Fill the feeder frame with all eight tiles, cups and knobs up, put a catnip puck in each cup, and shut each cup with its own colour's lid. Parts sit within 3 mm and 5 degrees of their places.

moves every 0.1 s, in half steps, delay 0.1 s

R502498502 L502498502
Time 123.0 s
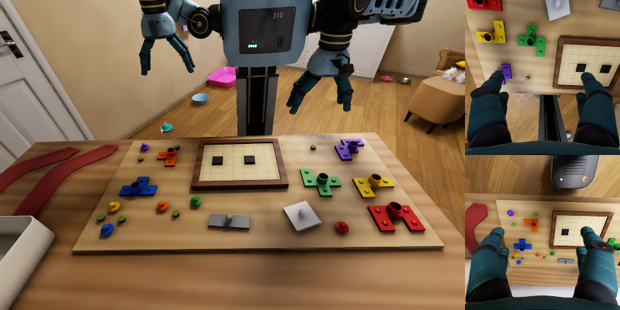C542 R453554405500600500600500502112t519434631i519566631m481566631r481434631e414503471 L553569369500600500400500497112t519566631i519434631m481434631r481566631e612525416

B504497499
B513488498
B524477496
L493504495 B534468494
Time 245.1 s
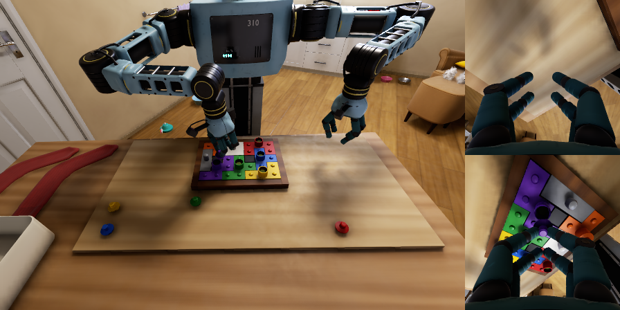C542 R492607373511599508448499585010t519488631i519514631m481509629r481493629e413552395 L580602380503600503427500569028t519522631i519478631m481478631r481522631e632539433

hold
R498500502
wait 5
R492500499
R485500494
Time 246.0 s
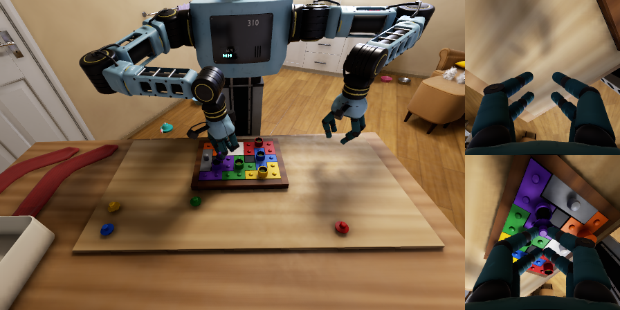C542 R492608373512599507448500585010t519488631i519514631m481509629r481493629e413552395 L580602380503600503427500569028t519522631i519478631m481478631r481522631e632539433

R481502493
R479504491
R483506494
R490508497
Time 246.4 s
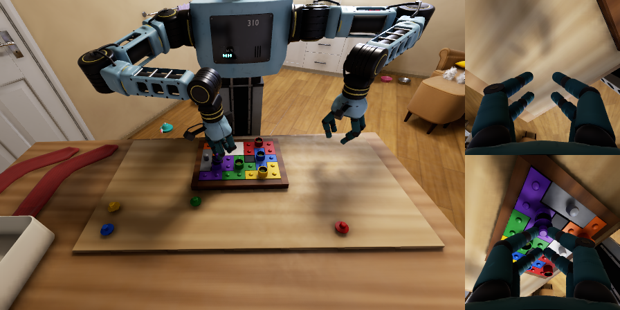C542 R489608372512599507448500585010t519488631i519514631m481509629r481493629e411552396 L580602380503600503427500569028t519522631i519478631m481478631r481522631e632539433

R494510499
R498512500
R498512502
R498512502
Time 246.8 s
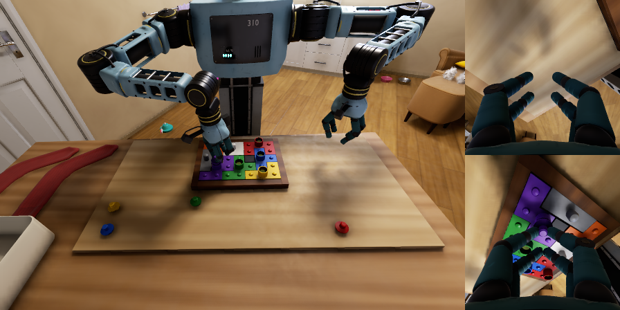C542 R488610371512599507448500585010t519488631i519514631m481509629r481493629e411553396 L580602380503600503427500569028t519522631i519478631m481478631r481522631e632539433

R498508502
hold
hold
Rt500503499i500495499 L477498495502486498500r500499500
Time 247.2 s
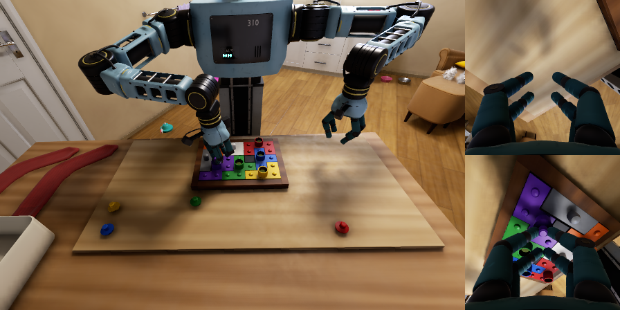C542 R488611371512599507448500585010t519488631i519514631m481509629r481493629e411553396 L580602380503600503427500569028t519522631i519478631m481478631r481522631e632539433

Rt500501500i500498500 L450500489502468498500t500496499i500506499m500505499r500494499
R498502502500498498500t500499500i500501500m500501500r500499500 L412500478504444497500t500497500i500502500m500502500r500497500
Rt500497500i500503500m500504500r500496500 L385500472506426497500t500497499i500505499m500505499r500495499e441482385
Rt500495500i500505500m500506501r500494501 L366500464508414497500t500501500i500499500m500499500r500500501
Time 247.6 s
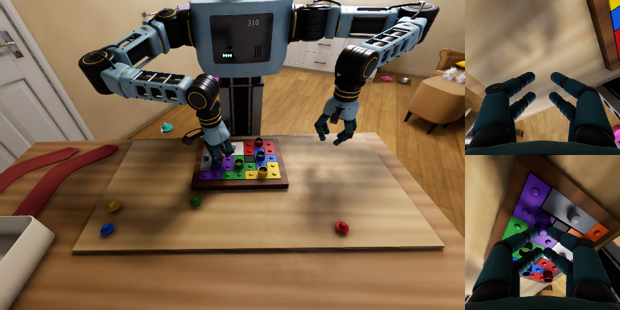C542 R488611371512599507447500585012t519487631i519515631m481509629r481493629e411553396 L571602378503600505415500552022t519520631i519481631m481481631r481519631e630538425

R498498502t500493500i500507500m500507501r500491501 L359500461508408497500t500500501r500501500
R500480502t500495500i500507500m500507501r500492501 L357498460508406499500m500498501
R496462501500502500500i500501500m500505501r500494501 L357500458508406501500
R479454493m500504501r500496501 L356500456508406503500
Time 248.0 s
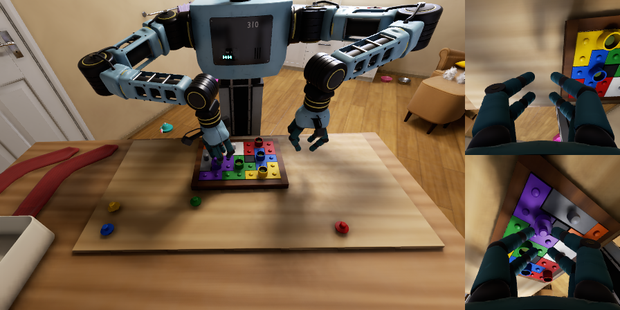C542 R488609371512599507447500585025t519480631i519522631m481517630r481483630e410553396 L545602370500599512400501496023t519519632i519480631m481480631r481519631e611536400

R453462482498502502500 L358500455508406503500
R416474465e458476530 L358500451507406505500
R384486452499500504500 L358500451505406505500
R363494443499500504500 L359500447505406507500
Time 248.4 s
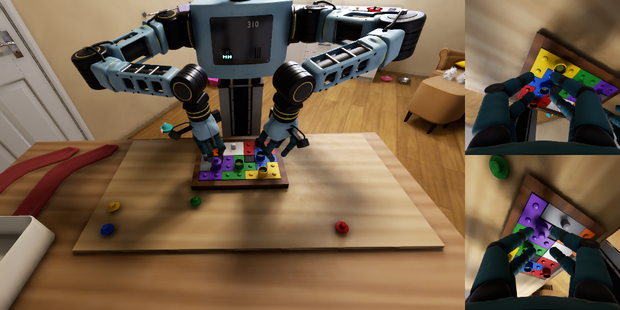C542 R476604366511599506448500585023t519480631i519520631m481519631r481481631e404549401 L522602362491598516416501445023t519519632i519480631m481480631r481519631e593537389

R356500440497500505500r500499500 L361500449503406510500
R354500438497500505500 L365500446503406510500
R354500438497500507500 L369500446501404510500
R354500438497500507500 L371500444499404510500
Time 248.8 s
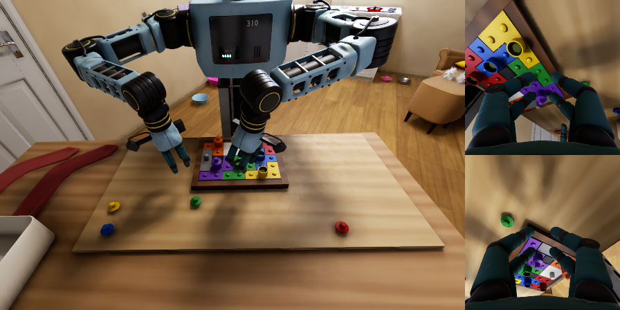C542 R452604355509599505448500585023t519480631i519520631m481519631r481480631e396547409 L498603352481597511457502410023t519519632i519480631m481480631r481519631e575539384

R356500440495500507500 L373502443499404510500
R358502441495500507500 L377504445497406510500
R367508444 L384510448495410511500
R386524451497500507500 L403524455493418511500
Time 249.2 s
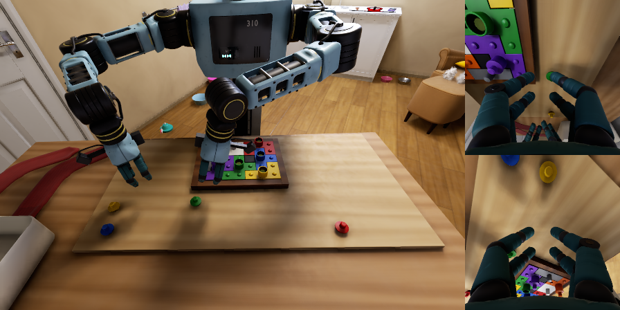C542 R428605344507600504448500585023t519480631i519520631m481519631r481480631e393547412 L477604343473596499509502400023t519519632i519480631m481480631r481519631e556540384

R412540462497500507500 L424540464493428509500
R444550476 L454548476495442509500
R472550486497500505500 L476548485495454507500
R489542495 L493540491495468505500
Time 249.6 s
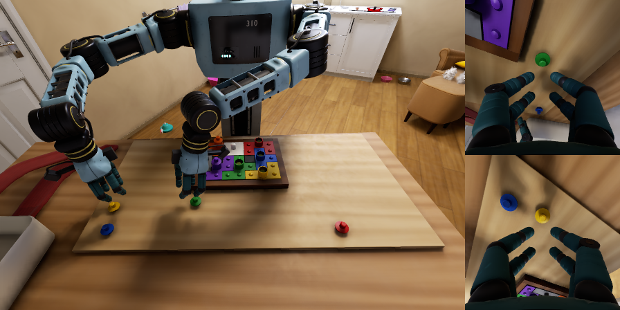C542 R416612339505600503448500585023t519480631i519520631m481519631r481480631e394549411 L466611337472595487544501410023t519519632i519480631m481480631r481519631e545544387

R498532500 L501530496496480503500
R502518502 L502518500
L502508502
hold
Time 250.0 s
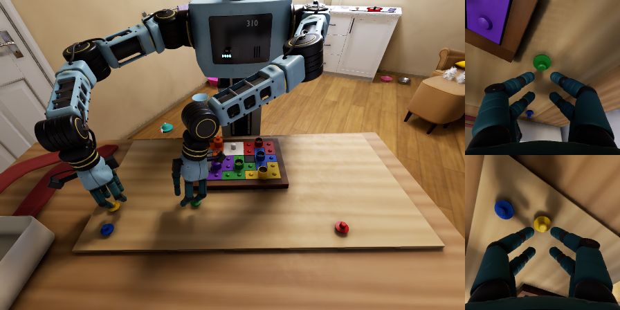C542 R415617338504600502448500585023t519480631i519520631m481519631r481480631e394550411 L466615336472595484552501415023t519519632i519480631m481480631r481519631e544546387

hold
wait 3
R502496502 L507498503
R504496501 L508498503
hold
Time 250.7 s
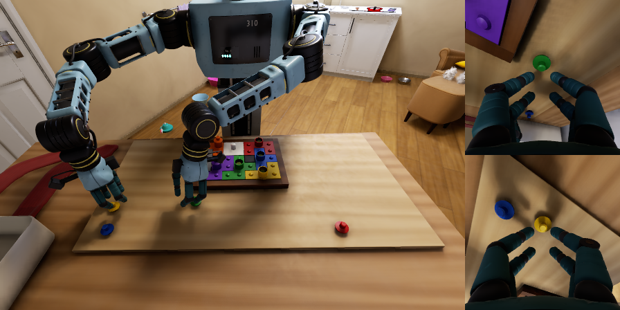C542 R415616338504600502448500585023t519480631i519520631m481519631r481480631e394550411 L466615336472595483552500415023t519519632i519480631m481480631r481519631e545546387

hold
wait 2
L501506506
L501514508
L501520508
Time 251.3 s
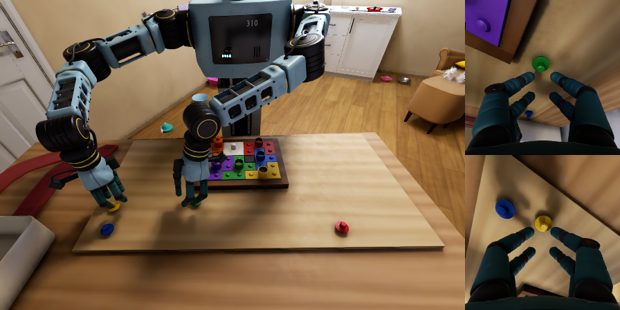C542 R416616338504600502448500585023t519480631i519520631m481519631r481480631e394550411 L467616337472595483552500415023t519519632i519480631m481480631r481519631e545547387

L503522506
L503518504
L502514502
hold
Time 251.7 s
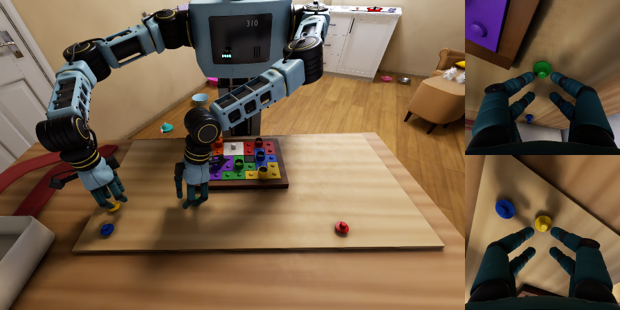C542 R416616338504600502448500585023t519480631i519520631m481519631r481480631e394550411 L467619337472595483552500415023t519519632i519480631m481480631r481519631e544548387

hold
hold
hold
Lt500494499i500504500m500506499r500496500
L503498504500498500500
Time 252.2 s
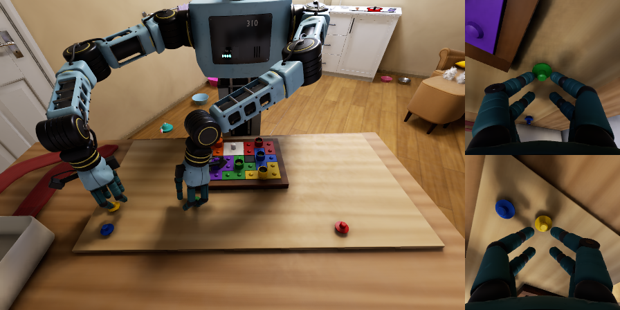C542 R416616338504600502448500585023t519480631i519520631m481519631r481480631e394550411 L467620337472595483552500415021t519518631i519481631m481481631r481519631e544549387

Lt500494500m500505500r500496501
Lt500496500i500504500m500504500r500496500
L503498504500498500500i500504500m500504500r500495500
L502496502t500499500i500501500
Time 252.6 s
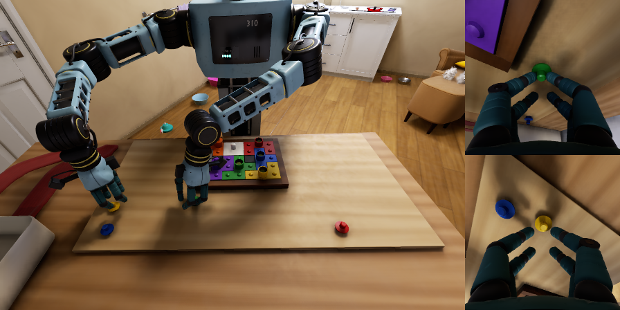C542 R416616338504600502448500585023t519480631i519520631m481519631r481480631e394550411 L467620337473595483553500415012t519512631i519484631m481486631r481514631e544549387

L502488502500500500500t500496499i500503499m500504499r500496499
L502476502498502500500t500495498i500505498m500505498r500495498
L503462504t500494498i500507498m500505498r500495498
L503454504
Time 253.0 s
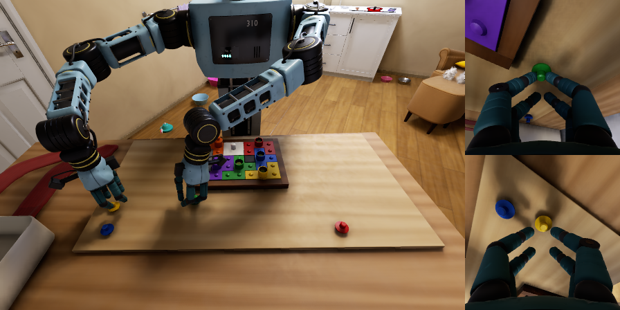C542 R416616338504600502448500585023t519480631i519520631m481519631r481480631e394550411 L467617337473595483553500415010t519511631i519485631m481492629r481508630e545547387

L503458504
L504468501
L504482501i500508497
L502490502
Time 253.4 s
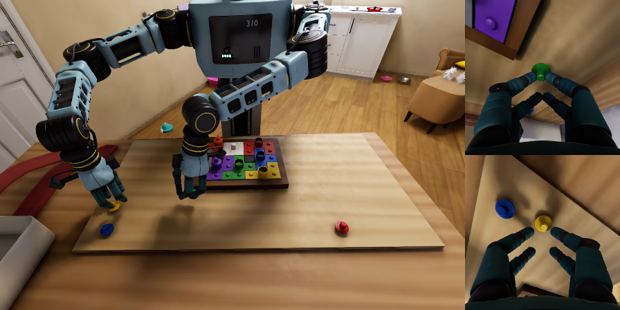C542 R416616338504600502448500585023t519480631i519520631m481519631r481480631e394550411 L467611337472595483552500415010t519511631i519485631m481493629r481507629e546544386

hold
hold
hold
L507476509500508500500
L514454516500516500500
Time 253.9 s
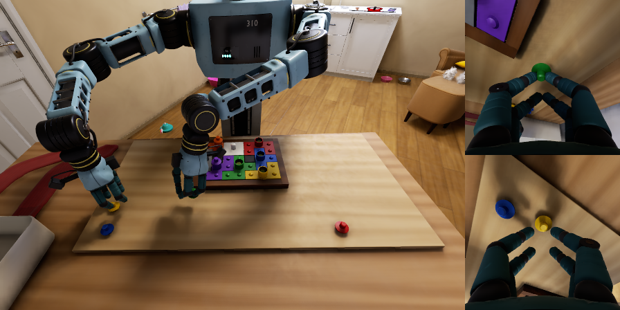C542 R416616338504600502448500585023t519480631i519520631m481519631r481480631e394550411 L467611337472595483552500415010t519511631i519485631m481493629r481507629e546543386

L534440538500526500500
R503498504 L555442559502534500500
L579460584502540500500e613458486
L593478600502544500500
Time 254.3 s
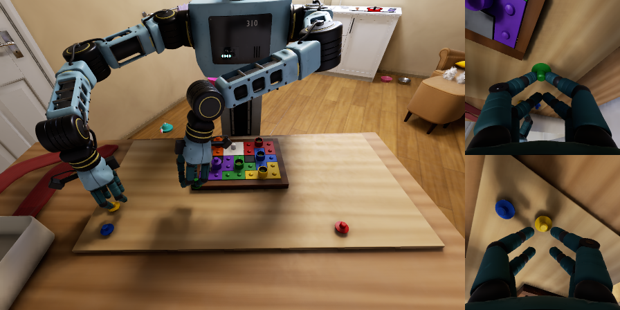C542 R415616338504600502448500585023t519480631i519520631m481519631r481480631e394550411 L470603342471595486542499409010t519511631i519485631m481493629r481507629e554538384

L595492604502544500500
L591500598502542500500
L577506586504538499500
L562512570504532499500
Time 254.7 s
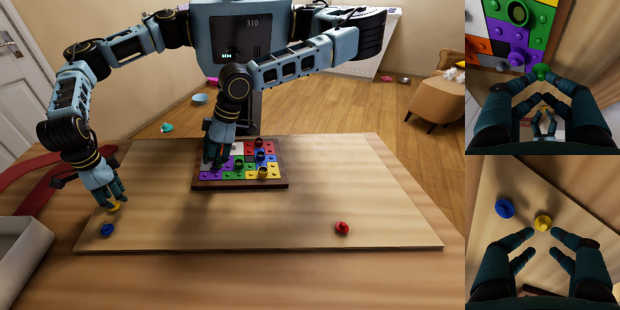C542 R416616338504600502448500585023t519480631i519520631m481519631r481480631e394550411 L485601358468594493519499402009t519511631i519485631m481493629r481507629e575533384

L543520548504522497500
L526528529502514498500
L512530514
L507526507
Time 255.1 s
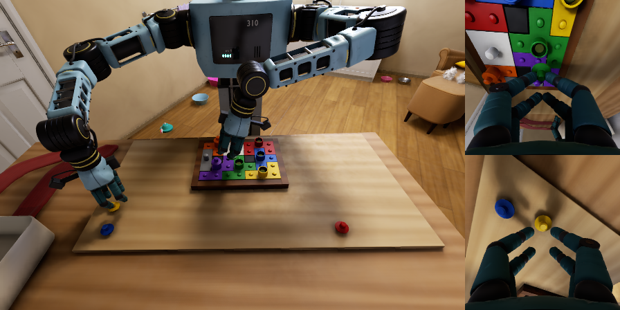C542 R416616338504600502448500585023t519480631i519520631m481519631r481480631e394550411 L493604367468595499503500400009t519511631i519485631m481493629r481507629e584535386

hold
hold
L502500502
hold
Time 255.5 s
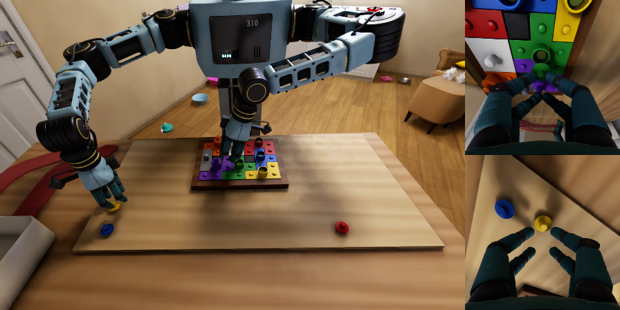C542 R416616338504600502448500585023t519480631i519520631m481519631r481480631e394550411 L494607368468595499503500400009t519511631i519485631m481493629r481507629e584536386

hold
hold
hold
L500500502
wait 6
R501506504 L508500503
R501514504 L517500504
R501520506 L523502505
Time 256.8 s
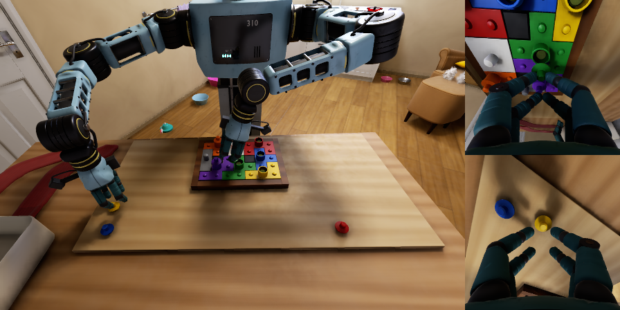C542 R416617338504600502448500585023t519480631i519520631m481519631r481480631e394550411 L494607368468595499503500400009t519511631i519485631m481493629r481507629e584536386

R503520504 L525504505
R503518504 L519506503
R502514502 L512506502
L507508503
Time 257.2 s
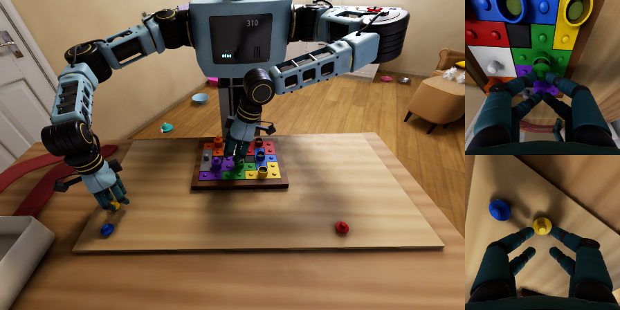C542 R416621339504600502448500585023t519480631i519520631m481519631r481480631e395552411 L497608368468595499503500400009t519511631i519485631m481493629r481507629e587536386

R500502502 L505512503
L502514502
L502512502
L502508502
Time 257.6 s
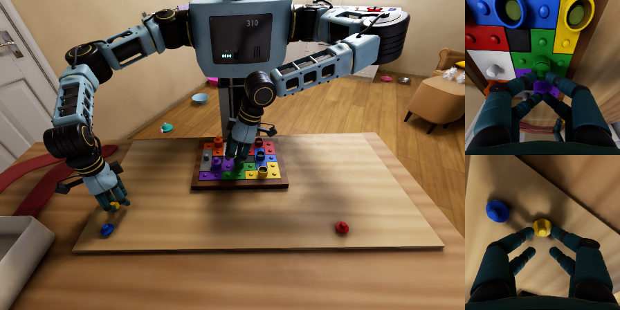C542 R415621339504600502448500585023t519480631i519520631m481519631r481480631e395552411 L498610368468595499503500400009t519511631i519485631m481493629r481507629e587537386

hold
L502502502500500502500
hold
hold
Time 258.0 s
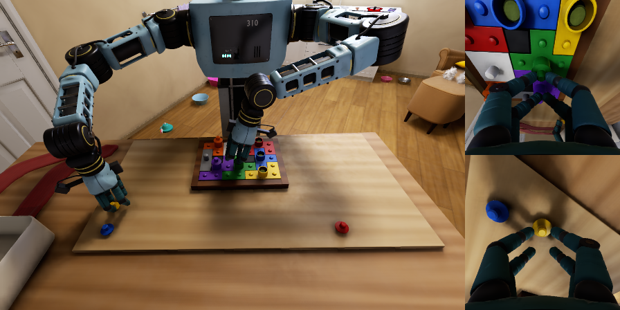C542 R415621339504600502448500585023t519480631i519520631m481519631r481480631e395552411 L498610368468595499503500400009t519511631i519485631m481493629r481507629e587537386

Lt500497499
L502500502
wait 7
Rt500504500i500495500m500496500r500505500 Lt500497499i500505498
L500502502t500499500i500502500m500501500r500499500
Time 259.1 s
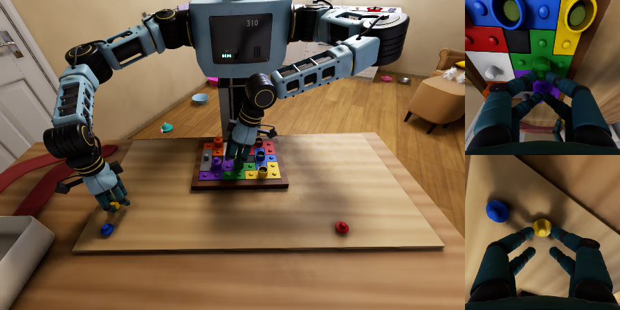C542 R415621339504600502448500585023t519480631i519520631m481519631r481480631e395552411 L498610368467595499503500400010t518511631i519485631m481493629r481507629e588538387

Rt500504500m500496500 L500502502500498500500t500501500i500499500m500499500r500501500
R502498502500498500500t500504500i500495500m500496500r500505500 Lt500504500i500497500m500496500r500504500
Rt500504500m500496500r500505500 Lt500505500i500496500m500495500r500505500
R502496502t500501500i500499500m500499500r500501500 L502500502
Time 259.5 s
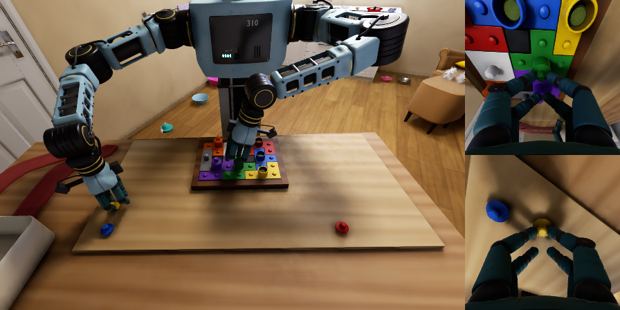C542 R415621339504600502447500585012t519486631i519514631m481514631r481486631e395552411 L498611368468595499504500400014t518513631i519483631m481491629r481509629e587538386

R502488502t500503499i500494498m500495498r500505498 L502492502t500503500i500499500m500496501r500504501
R502476502498502502500i500494497 L503484504500502500500i500502500m500496501r500504501
R500462502t500504498i500493497m500495498r500505498 L503474504i500502500m500496501r500504501
R501454504i500494498 L503468504
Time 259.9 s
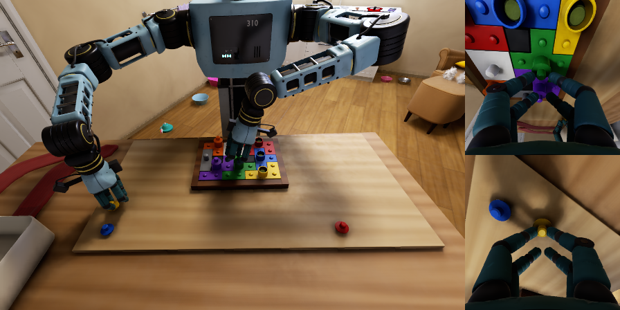C542 R415618339503600502448500585010t519486631i519513630m481509629r481491629e394551411 L498609368468595499503500400019t518517631i519482631m481485630r481515630e588537387

R503458504t500504499 L502466502m500497501r500502501
R502466502 L500470502m500498501r500502501
hold
R502490502 L502490502
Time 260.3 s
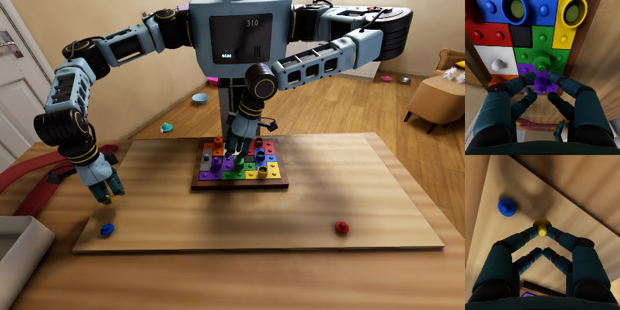C542 R415613339503600501448500585010t519487631i519513631m481508629r481493629e394549412 L498604368468595499503500400018t518517631i519483631m481483631r481517631e588535387

hold
L502498502
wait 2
R508474503 L520498487500510498500t500502500i500497500m500498500r500503500
R521452505 L544496468499520496500
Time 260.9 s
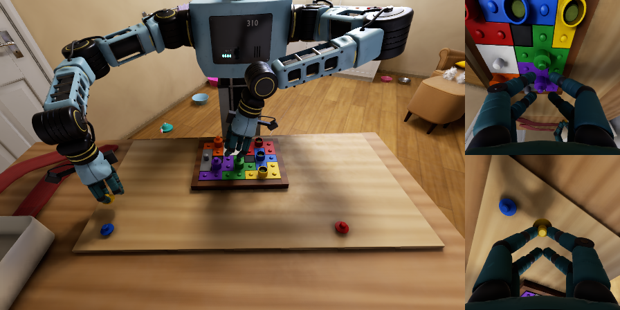C542 R415612339503600502448500585010t519487631i519513631m481508629r481493629e394549412 L498604368468595500503500400018t518517631i519483631m481483631r481517631e588535387

R552438513 L576496441499534492500t500502500i500498500m500498500r500502500
R586442520502500500500 L600498423498544488500
R619460528 L617500413496552486500
R640480531 L624500406496554484500
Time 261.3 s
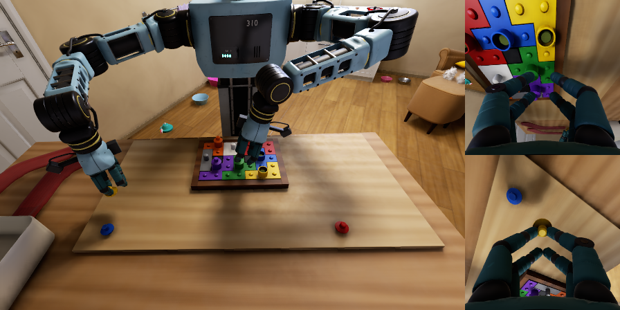C542 R422604340503600501448500585010t519487631i519513631m481508629r481493629e393547412 L508603360472596504487500401023t518519631i519480631m481481631r481520631e593536388

R652494535 L628500405494556485500
R657498536 L628500405494556485500
R659498536 L628500405492556485500
R659498536e559504445 L628502405490556485500
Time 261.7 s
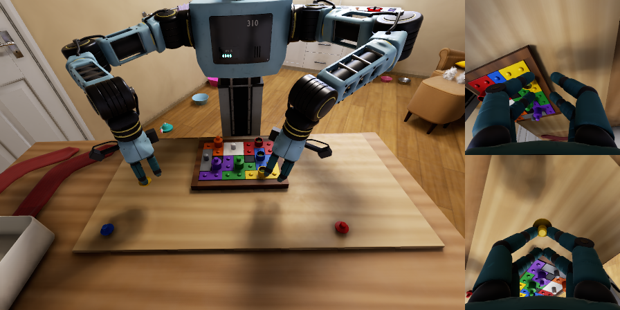C542 R449602346503600502448500585010t519487631i519513631m481508629r481493629e400548404 L532604343483598510453500412023t518520631i519480631m481481631r481520631e596538390

R657500536 L626504407488554486500
R657500536 L621508412488552488500
R657498536 L604524425488546490500
R657498536 L583540442489542491500
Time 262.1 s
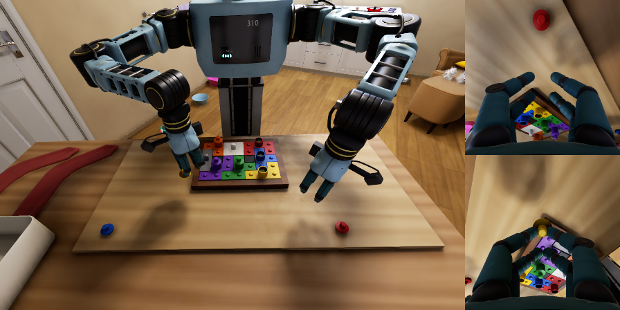C542 R475602352503600502448500585010t519487631i519513631m481508629r481493629e413549394 L553605327492599508428500431023t518520631i519480631m481481631r481520631e594539389

R655500537 L555552464491532491500
R653500537 L533552479491526493500
R651500537 L515544492493516495500
R646500534 L506532499495510497500
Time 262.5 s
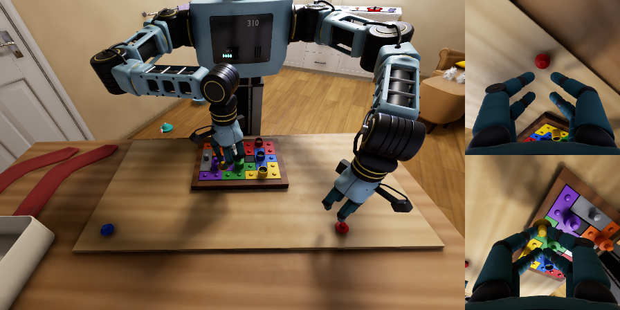C542 R501602358502600503448499585010t519487631i519513631m481508629r481493629e432550386 L562613320497600505416500445023t518520631i519480631m481481631r481520631e592543388

R630504532 L500518502
R611510527
R580520521
R552528513
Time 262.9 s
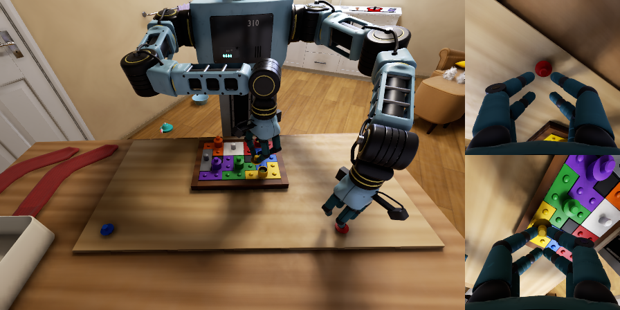C542 R523603363502600503448499585010t519487631i519513631m481508629r481493629e449550385 L563616320498600504415500448023t518520631i519480631m481481631r481520631e591544388

R527530508
R511524505
R502516502
hold
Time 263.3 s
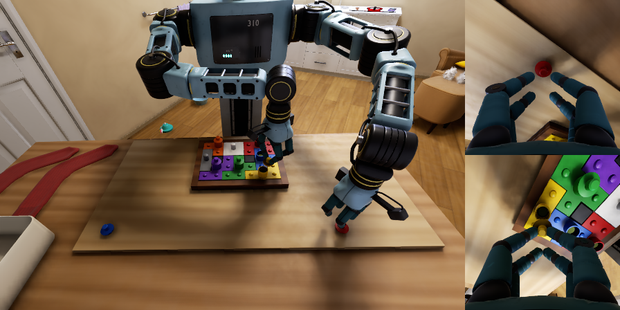C542 R528608364503600502448500585010t519487631i519513631m481508629r481493629e453552385 L563616320498600504415500448023t518520631i519480631m481481631r481520631e591544388

hold
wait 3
R496498503
R494500503 L497498505
L495498505
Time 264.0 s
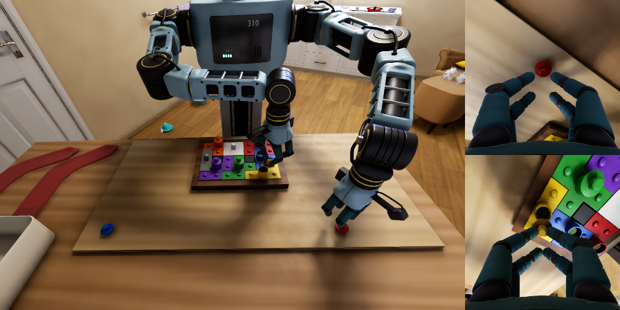C542 R528608364503600502448500585010t519487631i519513631m481508629r481493629e453552385 L563616320498600504415500448023t518520631i519480631m481481631r481520631e591544388

hold
hold
L498498502
hold
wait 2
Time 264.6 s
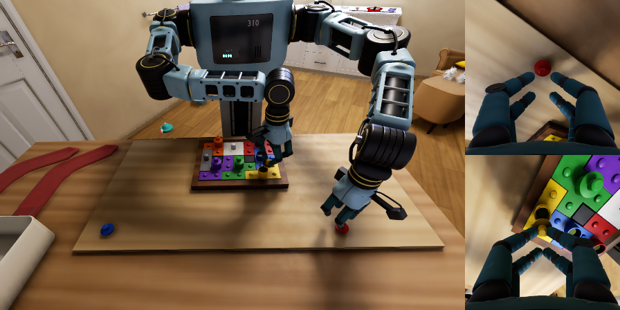C542 R528608364503600502448500585010t519487631i519513631m481508629r481493629e452553385 L562616320498600504415500448023t518520631i519480631m481481631r481520631e591544388

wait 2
R490498497 L498506502
R483500494 L498514502
R479502491 L498520502
R479504491 L499522504498500500500
R483506494 L499518504
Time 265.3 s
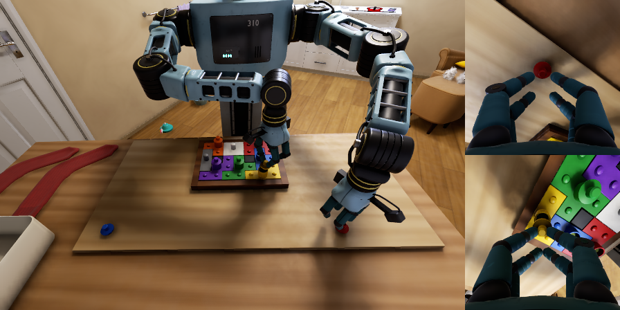C542 R525609362503600502448500585010t519487631i519513631m481508629r481493629e450553385 L562619320498600504415500448023t518520631i519480631m481481631r481520631e591546388

R490506497 L499512504
R494508501 L498506502
R496510501
R496512501
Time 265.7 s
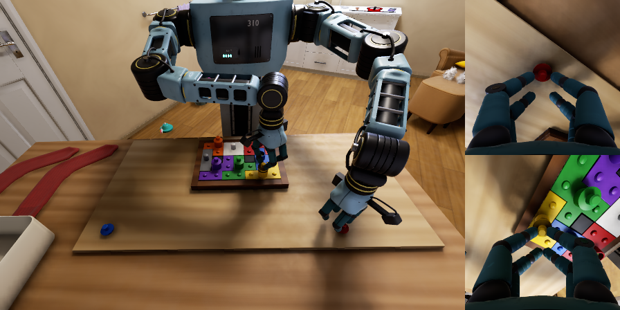C542 R524610362503600502448500585010t519487631i519513631m481508629r481493629e449553385 L562621320498600503415500448023t518520631i519480631m481481631r481520631e591547388

R498512502
R498508502
hold
hold
